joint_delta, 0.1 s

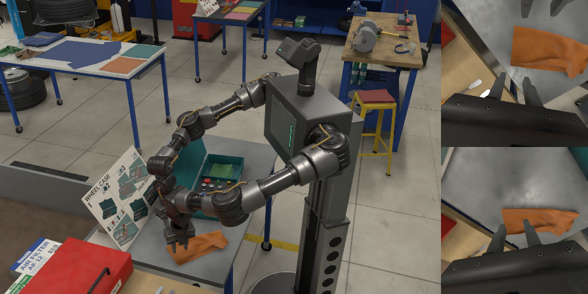R joints 71 4 -93 53 -70 -5 25, 574 -53 948, -4 15 -99, -92 -39 -2, 36. L joints 74 10 -101 66 -63 -6 62, 572 75 949, 3 -15 -99, -99 -11 -1, 36. Torso joints 933. Base. Camera 734 1236 2168, -23 -81 -54, -96 29 -2

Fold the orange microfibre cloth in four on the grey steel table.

R502475507424501519520500 L492493517494498490546500 B500500500
